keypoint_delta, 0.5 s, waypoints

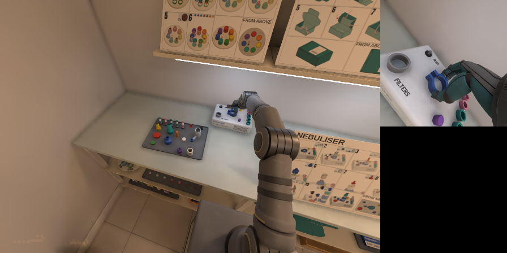R 265 578 619, 0 100 1, 12 -1 99, 37, tips 14 16 104, 20 67 106, 4 65 105. Base. Head 17 49. Camera 662, 0 75 66, 100 0 0

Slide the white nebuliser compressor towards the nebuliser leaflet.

R498500445503500512500501483t500536486i497474493m501479492 B500500500
